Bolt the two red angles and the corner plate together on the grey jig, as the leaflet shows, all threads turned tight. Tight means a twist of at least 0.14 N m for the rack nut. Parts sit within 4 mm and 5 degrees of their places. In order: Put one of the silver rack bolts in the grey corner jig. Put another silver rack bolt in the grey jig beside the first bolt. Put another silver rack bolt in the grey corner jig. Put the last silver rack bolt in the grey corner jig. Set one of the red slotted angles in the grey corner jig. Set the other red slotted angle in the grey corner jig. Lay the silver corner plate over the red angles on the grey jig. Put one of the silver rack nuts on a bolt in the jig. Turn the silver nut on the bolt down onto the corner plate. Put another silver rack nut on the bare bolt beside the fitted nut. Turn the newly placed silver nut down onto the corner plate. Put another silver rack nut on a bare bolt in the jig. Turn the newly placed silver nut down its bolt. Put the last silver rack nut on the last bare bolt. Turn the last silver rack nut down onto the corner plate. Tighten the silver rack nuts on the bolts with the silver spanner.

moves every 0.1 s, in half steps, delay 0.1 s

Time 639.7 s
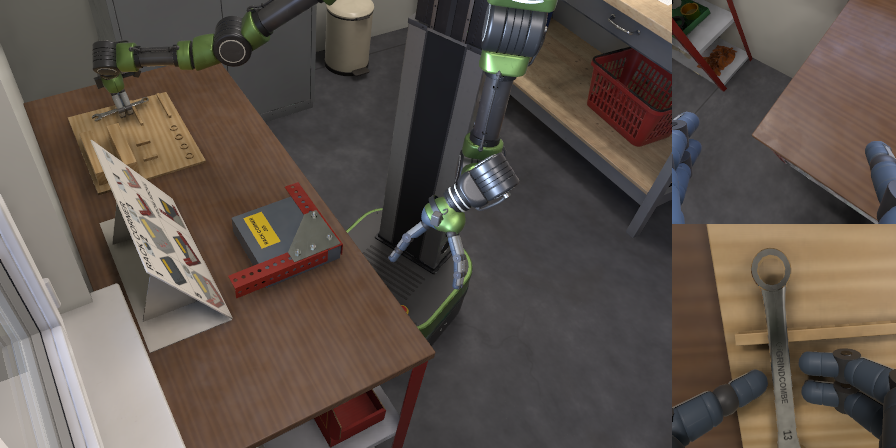C548 R357803631509600501549496413022t500480629i512519630m488519630e446734620 L560758451473577442416511553126t500575645i512426647m488426647e603769539

hold
hold
Rt500504500i500496500m500496500
Ri500495500m500495500
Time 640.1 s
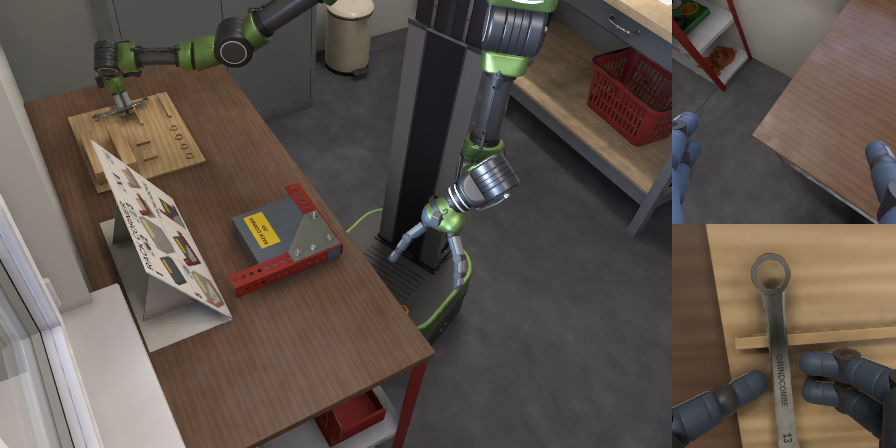C548 R358803632509600500549496413021t500480629i512519630m488519630e447734620 L560758451473577442416511553126t500575645i512426647m488426647e603769539

Rt500504500i500495500
Rt500504500i500495500m500495500
Rt500504501i500495500m500495500
Rt500499501i500498500m500495500
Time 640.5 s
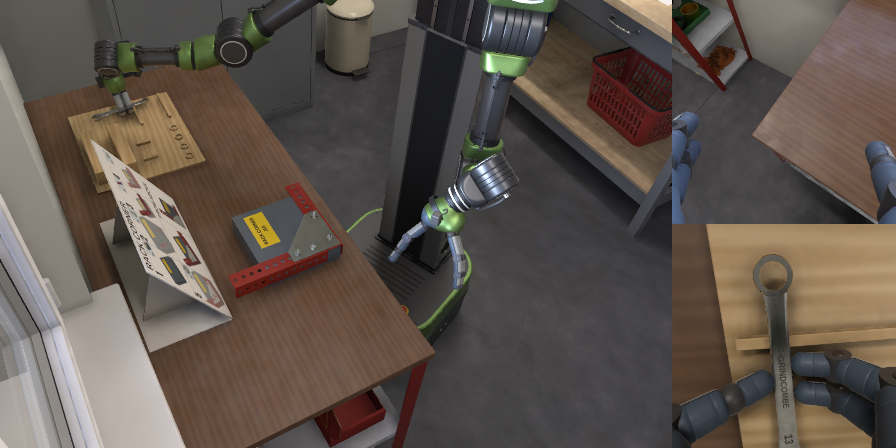C548 R358804632509600500549496413011t500485629i512513631m488514631e447734620 L560758451473577442416511553126t500575645i512426647m488426647e603769539

Rt500502499i500498499m500499499
Rt500507495i500494496m500495496
Rt500513491i500490494m500492494
Rt500514491i500489494m500490495
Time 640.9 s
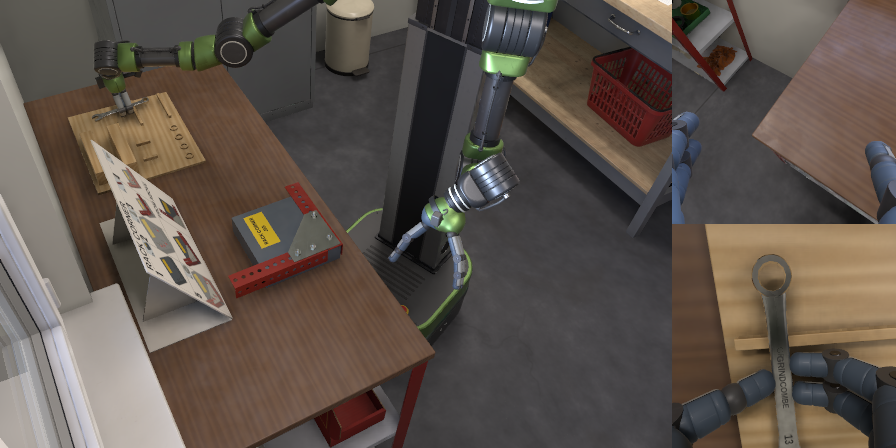C548 R358804632509600500549496413008t500486628i512512630m488512630e447734620 L560758451473577442416511553126t500575645i512426647m488426647e603769539

hold
Rt500512493m500490495
hold
hold
hold
